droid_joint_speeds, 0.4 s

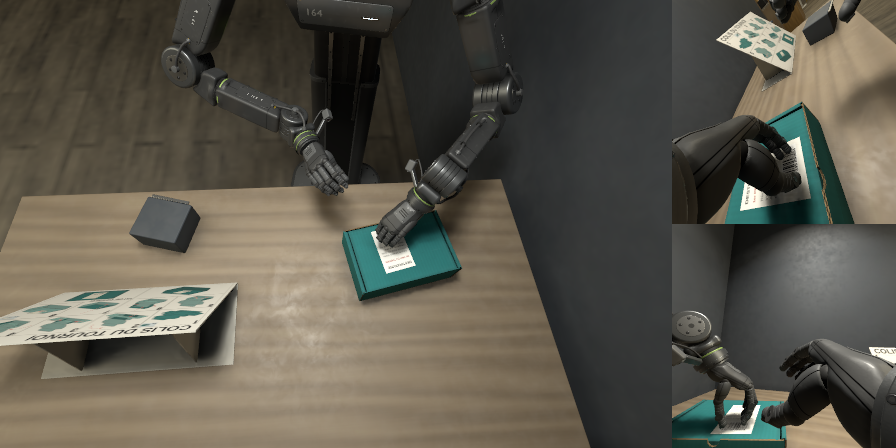R joints 16 37 -74 115 -75 -37 141, 391 38 190, 43 78 -46, 77 -5 64, 50, tips 12 8 105, 18 71 106, 3 71 106, -11 71 102, -23 73 91. L joints 11 37 -29 105 49 -60 -18, 458 164 95, 0 0 -100, -67 74 0, 26, tips 13 -20 105, 18 -59 106, 4 -59 105, -11 -59 102, -23 -61 92. Torso joints 850. Base. Camera 804 40 829, -43 -1 -90, -11 99 4

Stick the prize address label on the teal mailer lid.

[0.00, 0.00, 0.00, 0.00, 0.00, 0.00, 0.00, 0.37, 0.000, 0.000, 0.000, 0.000, 0.000, 0.000, 0.000, 0.000, 0.000, 0.000, 0.000, 0.000, 0.000, 0.000, 0.000, 0.04, 0.04, 0.03, 0.12, 0.03, -0.11, 0.08, 0.67, 0.000, 0.000, 0.000, 0.000, 0.000, 0.000, 0.000, 0.000, 0.000, 0.000, 0.000, 0.000, 0.000, 0.000, 0.000, 0.000, 0.000, 0.000, 0.000]
